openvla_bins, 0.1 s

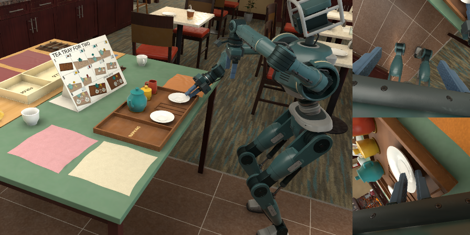R 67 -122 1804, -77 63 4, 52 60 60, 17. L 252 -218 1543, -8 87 49, -5 -50 87, 110. Base. Camera 810, 8 -87 -49

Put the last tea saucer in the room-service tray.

128 128 128 128 128 128 63 128 128 128 128 128 128 255 128 128 128
